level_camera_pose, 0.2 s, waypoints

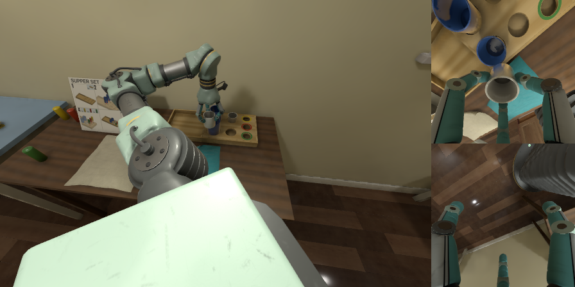R 429 322 -127, 0 100 0, -42 0 91, 142, tips 0 -82 147, 71 41 147, -71 41 147. L -29 426 516, 0 100 0, 95 0 -32, 48, tips 0 31 146, 29 -16 146, -28 -16 146. Base. Head 65 50. Camera 600, 0 77 64, 100 0 0
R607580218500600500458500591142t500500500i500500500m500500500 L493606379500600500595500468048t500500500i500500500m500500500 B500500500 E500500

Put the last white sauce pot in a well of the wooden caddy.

L509607385500600500596500473034t500480492i472515487m525514487
